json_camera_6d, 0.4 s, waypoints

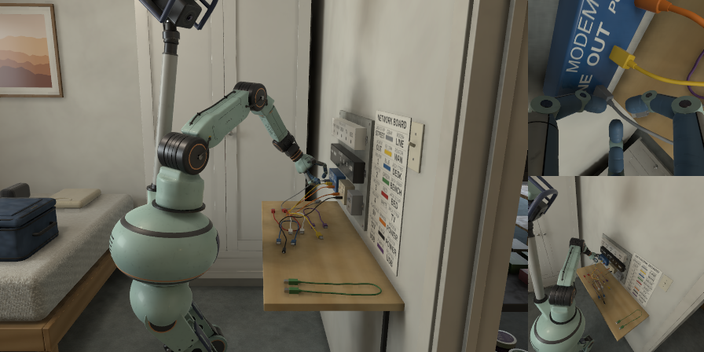R 259 23 1789, 69 70 19, -72 66 22, 26, tips 0 -21 132, 18 11 132, -18 11 132. Base. Camera 1344, 1 -97 -23
{"arm": {"position": [0.259, 0.023, 1.789], "rotation": [-0.029, 0.287, -0.957, -0.720, 0.658, 0.220], "gripper": 0.026, "thumb": [0.000, -0.021, 0.132], "index": [0.018, 0.011, 0.132], "middle": [-0.018, 0.011, 0.132]}, "base": [0.000, 0.000, 0.000]}

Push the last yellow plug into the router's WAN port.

{"arm": {"position": [0.257, 0.022, 1.789], "rotation": [-0.029, 0.287, -0.957, -0.721, 0.658, 0.219], "gripper": 0.028, "thumb": [0.000, -0.021, 0.132], "index": [0.020, 0.011, 0.133], "middle": [-0.020, 0.012, 0.132]}, "base": [0.000, 0.000, 0.000]}
